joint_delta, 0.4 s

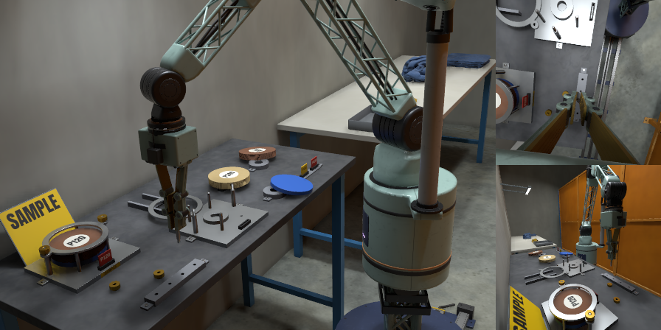R joints -39 33 97 1 49 -26, 638 498 1013, 1 2 -100, -91 42 0, 9. Torso joints 66. Base. Camera 256 1657 1619, 15 -92 -36, -99 -14 -6

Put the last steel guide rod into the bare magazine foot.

R544443609495461459491 B500500500
